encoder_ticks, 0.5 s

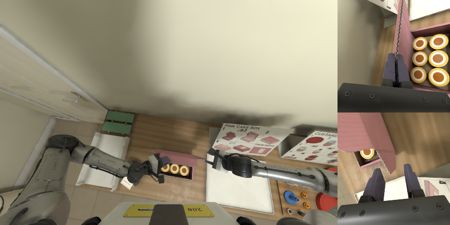R joints 37 75 -101 138 20 -36 -163, 207 -231 248, 18 47 -87, 93 -36 0, 38. L joints 44 39 -121 131 -37 -42 -155, 196 11 257, 30 -82 -48, -74 12 -66, 2. Torso joints 748. Base. Head 0 69. Camera 216 0 931, 36 0 -93, 0 -100 0
2469,2899,897,3622,2274,1641,193,38,2554,2494,670,3537,1623,1573,288,2,748,0,0,2048,2048,2830

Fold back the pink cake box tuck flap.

2469,2899,897,3622,2273,1641,193,38,2435,2498,696,3454,1280,1533,286,0,748,0,0,2048,2048,2830
